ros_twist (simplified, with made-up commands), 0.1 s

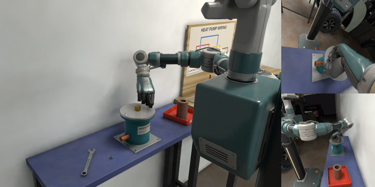R 506 -136 929, -1 0 -100, -85 53 1, 11, tips 18 29 107, 18 65 108, 7 44 74, -10 41 66, -21 39 60. Camera -198 606 1407, 66 -65 -38, -69 -72 2

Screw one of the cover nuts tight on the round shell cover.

twist: {linear: {x: 0.000, y: 0.000, z: 0.000}, angular: {x: 0.00, y: 0.00, z: 0.00}}
gripper: {position: 0.004}
thumb: {thumb_x: 0.000, thumb_y: 0.010, thumb_z: 0.000}
index: {index_x: 0.000, index_y: -0.010, index_z: 0.000}
middle: {middle_x: 0.000, middle_y: 0.000, middle_z: 0.000}
ring: {ring_x: 0.000, ring_y: 0.000, ring_z: 0.000}
little: {little_x: 0.000, little_y: 0.000, little_z: 0.000}
